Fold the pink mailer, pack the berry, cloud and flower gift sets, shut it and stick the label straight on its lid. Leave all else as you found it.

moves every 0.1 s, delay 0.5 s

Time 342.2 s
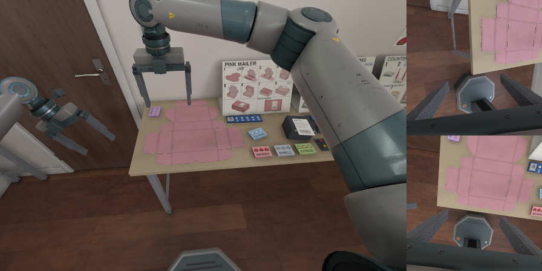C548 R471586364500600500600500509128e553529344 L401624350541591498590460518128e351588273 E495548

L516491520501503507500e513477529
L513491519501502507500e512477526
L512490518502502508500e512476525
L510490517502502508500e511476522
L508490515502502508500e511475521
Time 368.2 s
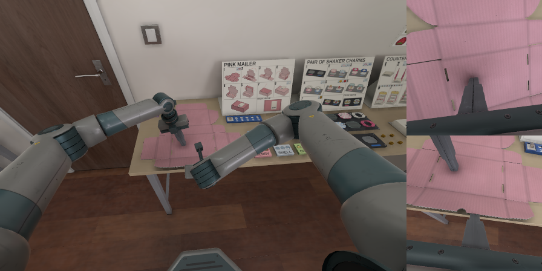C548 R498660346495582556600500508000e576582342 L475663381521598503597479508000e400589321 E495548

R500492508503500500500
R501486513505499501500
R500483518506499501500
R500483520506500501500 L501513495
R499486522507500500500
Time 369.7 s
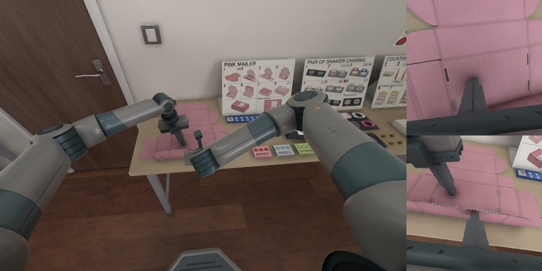C548 R497652361494575566600500509000e577575343 L475663381521598503597479508000e400589321 E495548

R500503509 L501513496
R501498498
R502492486 L501513496
R503487474
R504485464
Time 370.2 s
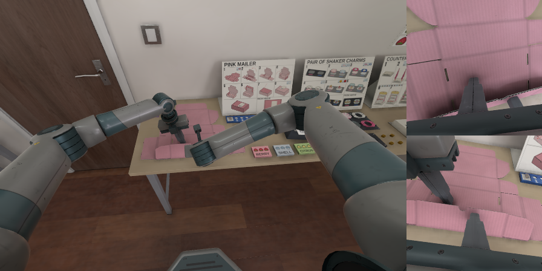C548 R496655371494575566600500509000e578575343 L475663382521598503597479508000e400589321 E495548

R506478459494500500500
R511470461488500499510
R525464475484500500507
R540463489482500501514
R554472498481499502500
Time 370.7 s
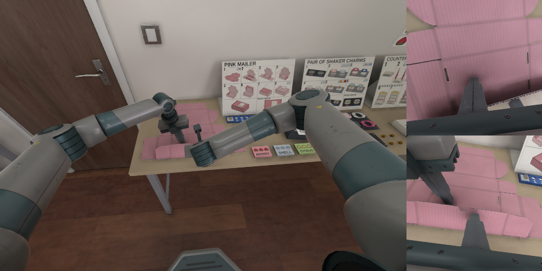C548 R496653369494574567600500509000e578575343 L475663381521598502597479508000e400589321 E495548

R563482499480499503535
R567495497480499503500
R567506495480499504512
R564518493480499504500
R559525492481499503500
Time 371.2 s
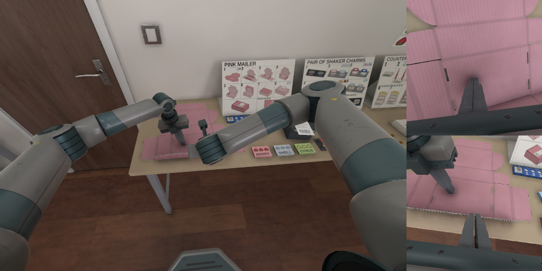C548 R503642357494583556600501509009e586566343 L475663381521598503597479508000e400589321 E495548

R542521493487500502500
hold
hold
R502502500499500500500
R500501500
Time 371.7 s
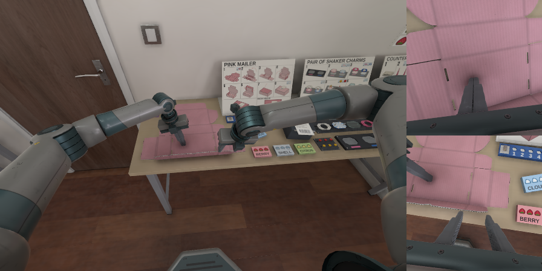C548 R531641355489595529599509510056e622558327 L475663381521598503597479508000e400589321 E495548

hold
R500502501
R499512505
R499524509
R499534512
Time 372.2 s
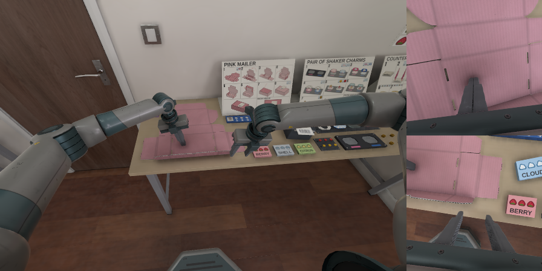C548 R539646354488597521599511509056e627559323 L475663381521598503597479508000e400589321 E495548

R499537515e489517506
R498528522500500500500
R497516530
R492505534
R485499534
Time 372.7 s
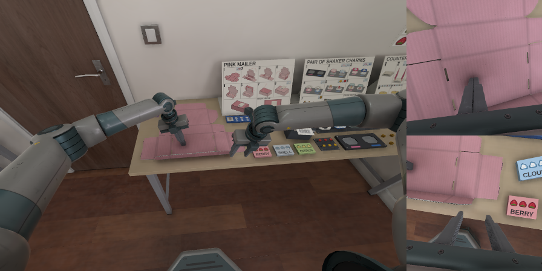C548 R539650356488597520599511509056e626562324 L475663381521598503597479508000e400589321 E495548

R477497530
R471496527
R466495524
R463494521
R463496512
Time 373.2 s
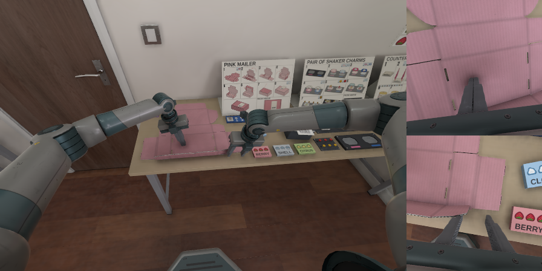C548 R538659364488597520599511509056e622565326 L475663381521598502597479508000e400589321 E495548

R465499500
R471504488
R478507481
R486508480
R492508483
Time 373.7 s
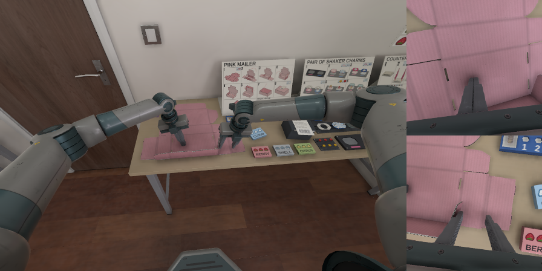C548 R527657375488597520599511509056e611565334 L475663381521598502597479508000e400589321 E495548

R496507488
R499504495
R504494506
R510485516
R520480519e513481497
